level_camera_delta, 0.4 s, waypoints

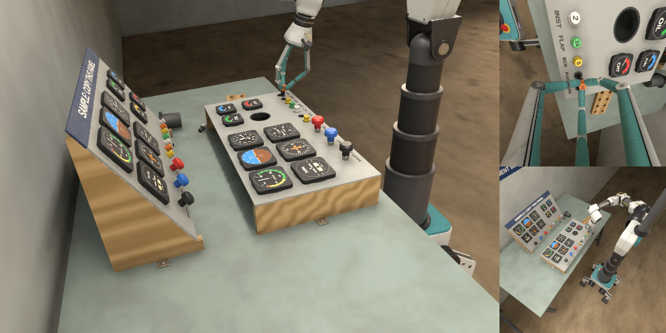R 74 462 1225, -30 95 9, -91 -31 29, 10, tips 0 -11 198, 9 4 199, -12 4 199. Base. Camera 1392, -4 53 85, 100 8 0

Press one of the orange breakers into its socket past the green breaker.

R501501498500500500490t500510497i477491490m523492491 B500500500
